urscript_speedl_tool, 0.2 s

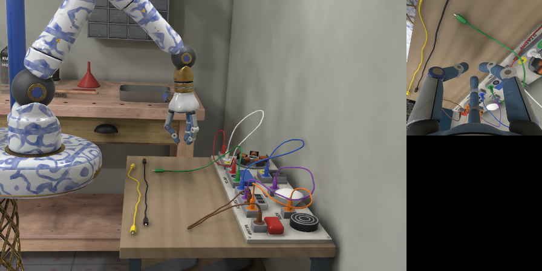R -32 431 1478, 6 100 0, 98 -6 20, 24, tips 0 -21 146, 16 9 146, -18 10 146. Base. Camera 562, 2 27 96, 100 -6 0

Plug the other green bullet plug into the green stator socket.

speedl(in_tool([0.127, -0.118, 0.160, 0.60, 0.01, -0.12]), a=5)
rq_move(254)
set_thumb([0.000, 0.066, -0.030])
set_index([-0.090, -0.051, -0.052])
set_middle([0.080, -0.048, -0.046])
set_base([0.000, 0.000, 0.00])
